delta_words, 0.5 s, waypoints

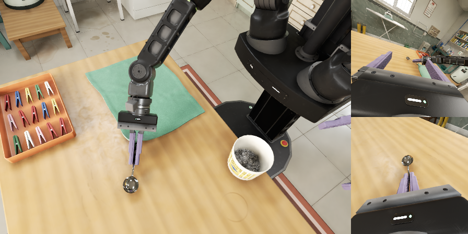R -87 625 254, -8 66 -75, -99 -11 0, 7. L 347 377 176, -97 19 -14, -18 -24 95, 110. Camera 659, 5 83 55, 100 -6 0

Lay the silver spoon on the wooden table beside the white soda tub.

R right 22 up 37 near 7 tipaway 0 close 7 L right 0 tipaway 0
